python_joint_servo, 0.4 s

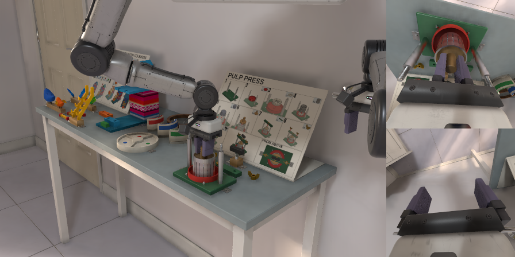R joints -38 2 0 142 0 -105 34, 158 -248 248, -1 -4 -100, 54 84 -4, 94. L joints 14 41 -72 107 27 -73 39, 254 188 101, 0 0 -100, 46 89 0, 21. Torso joints 730. Base. Camera -732 -133 549, 88 32 -34, 34 -94 0
right.servo_j([-0.658, 0.043, 0.002, 2.471, -0.005, -1.824, 0.593])
right.gripper.move(0.094)
left.servo_j([0.242, 0.722, -1.258, 1.868, 0.464, -1.267, 0.688])
left.gripper.move(0.021)
torso.move(0.730)
base.move(0.000, 0.000, 0.000)

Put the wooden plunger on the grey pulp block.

right.servo_j([-0.658, 0.043, 0.003, 2.472, -0.004, -1.825, 0.593])
left.gripper.move(0.034)
